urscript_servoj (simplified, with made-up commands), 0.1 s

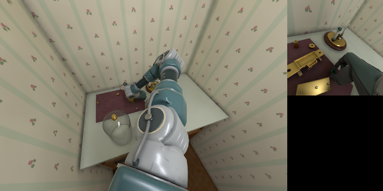R joints 58 89 -106 99 50 -72 159, 267 -586 34, 10 -8 -99, -58 -82 0, 5, tips 15 32 125, 15 61 126, 7 44 66, -9 41 58, -21 41 53. Torso joints 818. Base. Head -73 49. Camera 75 -81 697, 20 -63 -75, -95 -30 0
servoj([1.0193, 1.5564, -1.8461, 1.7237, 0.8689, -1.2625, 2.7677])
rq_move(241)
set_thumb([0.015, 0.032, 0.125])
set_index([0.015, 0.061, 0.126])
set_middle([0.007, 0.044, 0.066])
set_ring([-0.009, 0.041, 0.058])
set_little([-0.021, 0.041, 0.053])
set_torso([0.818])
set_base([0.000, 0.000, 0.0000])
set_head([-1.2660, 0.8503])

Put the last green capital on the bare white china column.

servoj([1.0338, 1.6386, -1.8158, 1.7375, 0.8806, -1.2558, 2.6831])
rq_move(255)
set_thumb([0.017, 0.051, 0.118])
set_index([0.018, 0.043, 0.119])
set_middle([0.007, 0.044, 0.063])
set_ring([-0.010, 0.042, 0.057])
set_little([-0.021, 0.042, 0.051])
set_base([0.000, 0.000, 0.0004])
